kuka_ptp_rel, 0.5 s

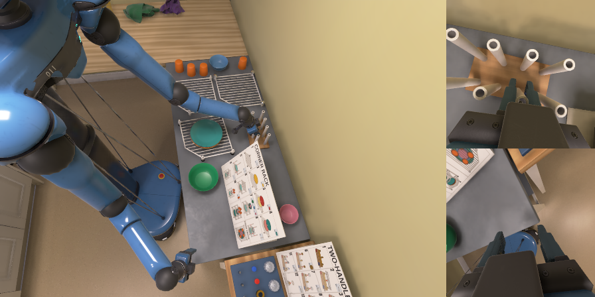R joints 44 3 91 23 -93 -38, 410 -417 900, 27 27 -92, -4 -96 -29, 64. L joints 1 29 48 -10 -48 19, 693 250 876, 48 13 -87, 26 -96 0, 19. Torso joints 818. Base. Camera 467 -425 1997, 4 44 -90, 100 6 7

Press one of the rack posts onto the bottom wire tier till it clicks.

L: PTP_REL {A1 -0.19, A2 -3.26, A3 13.91, A4 1.19, A5 -10.54, A6 -1.92}
L: GRIP(0.0)
